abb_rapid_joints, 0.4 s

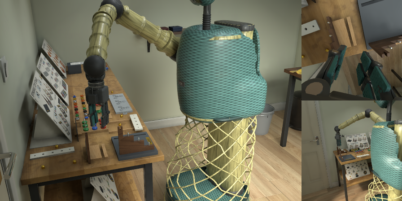R joints 125 -2 55 83 -47 -65 16, 727 220 179, 0 0 -100, -75 67 0, 36. Torso joints 541. Base. Camera 1031 1366 711, -40 -84 -36, -90 44 -3
MoveAbsJ [124.9,-2.3,55.1,83.2,-46.7,-65.1,16.0], vmax, fine, tool0;
g_MoveTo 35.6;
Set_torso [541.2];
Set_base [0.0,0.0,0.0];

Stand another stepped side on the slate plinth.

MoveAbsJ [121.8,-0.9,56.7,79.7,-50.0,-67.7,-2.8], vmax, fine, tool0;
